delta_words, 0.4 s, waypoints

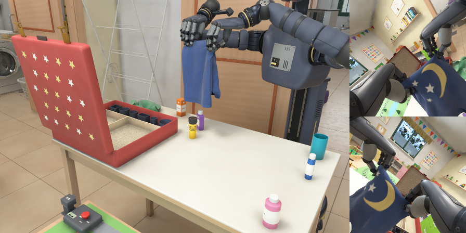R 65 166 1163, -26 90 -36, -53 -44 -72, 2, tips 14 35 124, 21 52 126, 4 52 128, -13 47 122, -27 49 109. L 130 166 1047, -43 90 -3, 90 44 6, 1, tips 16 -33 124, 22 -50 126, 2 -47 125, -12 -47 122, -28 -49 109. Base. Camera 533, 0 38 92, 100 0 0

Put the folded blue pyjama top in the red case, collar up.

R away 1 close 2t506539480i498476488m501484490r500500500l500500500 L up 1 away 1 tipaway 0 close 1t504463482i496523488m503510494r500500500l500500500 B510499357
